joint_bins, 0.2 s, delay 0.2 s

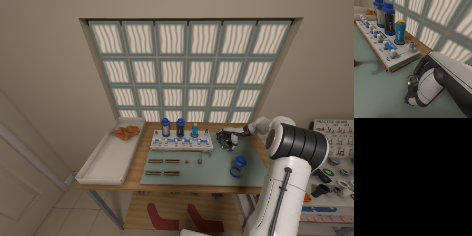R joints 18 39 84 28 72 -97, 681 -29 22, -22 25 -94, 77 64 -1, 26, tips 24 34 154, 23 99 157, 9 62 105, -14 57 94, -30 56 85. Torso joints 494. Base. Camera 28 173 697, 80 16 -58, 19 -98 0

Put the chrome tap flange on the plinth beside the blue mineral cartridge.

128 129 128 129 127 127 48 128 128 128 128 128 128 128 128 128 128 128 128 128 128 128 128 128 128 128
